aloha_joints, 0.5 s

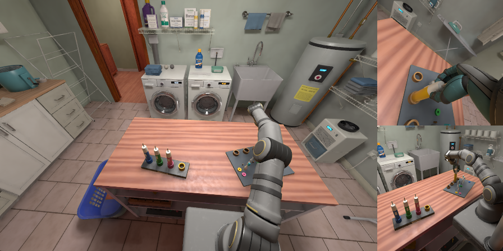R joints 24 60 21 46 -56 84 105, 575 -244 143, 0 0 -100, -27 -96 0, 21, tips 13 23 105, 20 56 105, 5 56 106. Torso joints 587. Base. Camera 22 166 724, 73 6 -68, 9 -100 0
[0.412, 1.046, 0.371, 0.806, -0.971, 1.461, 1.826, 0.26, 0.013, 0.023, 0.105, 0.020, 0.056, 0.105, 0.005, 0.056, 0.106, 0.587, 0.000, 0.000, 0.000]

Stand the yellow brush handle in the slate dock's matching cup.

[0.450, 0.849, 0.408, 0.999, -0.969, 1.387, 1.699, 0.07, 0.013, 0.030, 0.103, 0.020, 0.054, 0.105, 0.005, 0.052, 0.104, 0.587, 0.000, 0.000, 0.000]
